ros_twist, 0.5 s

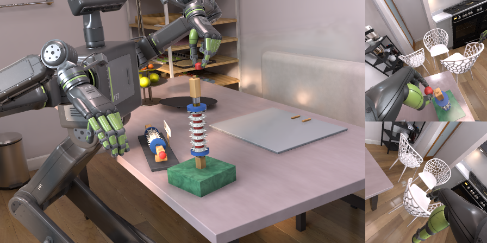R 299 -462 267, 0 0 -100, 94 -35 -1, 96, tips 15 -12 123, 21 106 124, 4 106 125, -13 107 122, -28 104 102. L 396 -64 370, -13 -23 -96, -87 49 0, 8, tips 15 -30 124, 15 -63 125, 7 -45 63, -10 -42 56, -22 -41 51. Base. Camera 816 -1284 604, -35 89 -30, 93 35 -8

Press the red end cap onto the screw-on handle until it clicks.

right_twist: {linear: {x: 0.000, y: 0.000, z: 0.000}, angular: {x: 0.00, y: 0.00, z: 0.00}}
right_gripper: {position: 0.096}
right_thumb: {thumb_x: 0.000, thumb_y: 0.000, thumb_z: 0.000}
right_index: {index_x: 0.000, index_y: 0.000, index_z: 0.000}
right_middle: {middle_x: 0.000, middle_y: 0.000, middle_z: 0.000}
right_ring: {ring_x: 0.000, ring_y: 0.000, ring_z: 0.000}
right_little: {little_x: 0.000, little_y: 0.000, little_z: 0.000}
left_twist: {linear: {x: -0.013, y: -0.018, z: -0.008}, angular: {x: 0.00, y: 0.00, z: 0.00}}
left_gripper: {position: 0.000}
left_thumb: {thumb_x: 0.000, thumb_y: 0.000, thumb_z: 0.000}
left_index: {index_x: 0.000, index_y: 0.000, index_z: 0.000}
left_middle: {middle_x: 0.000, middle_y: 0.000, middle_z: 0.000}
left_ring: {ring_x: 0.000, ring_y: 0.000, ring_z: 0.000}
left_little: {little_x: 0.000, little_y: 0.000, little_z: 0.000}
cmd_vel: {linear: {x: 0.000, y: 0.000}, angular: {z: 0.000}}
